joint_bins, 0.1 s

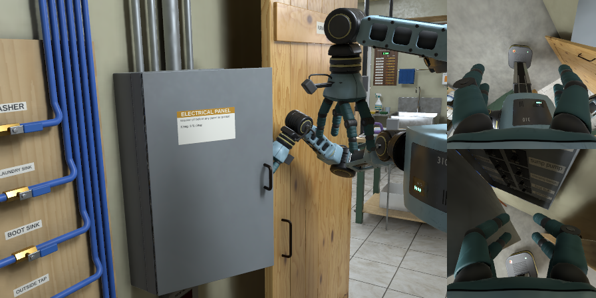R joints 4 64 22 130 -116 93 -43, 463 -374 1269, 61 -1 -79, -27 -94 -20, 36, tips 19 -26 131, 19 26 131, -19 26 131, -19 -26 131. L joints 154 20 -120 77 -30 101 -37, 408 89 1478, -3 -6 -100, 9 -99 6, 112, tips 19 66 131, 19 -66 131, -19 -66 131, -19 66 131. Torso joints 888. Camera 800 864 1636, -18 -96 -20, -98 19 -3

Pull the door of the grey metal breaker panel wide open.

123 121 126 129 123 119 128 82 128 128 128 128 128 128 128 128 128 128 128 128 128 128 128 128 128 128 128 255 128 128 128 128 128 128 128 128 128 128 128 128 128
